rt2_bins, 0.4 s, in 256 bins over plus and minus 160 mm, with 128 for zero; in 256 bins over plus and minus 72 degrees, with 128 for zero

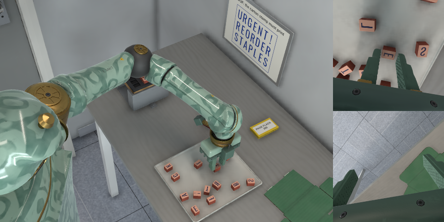R 468 -227 262, 0 0 -100, 0 100 0, 110. L 508 331 37, 0 -1 -100, 84 54 -1, 27. Base. Camera 365 -373 1066, -1 66 -75, 100 2 0

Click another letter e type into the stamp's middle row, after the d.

0 128 128 128 128 128 128 0 128 128 120 128 128 128 193 128 128 128
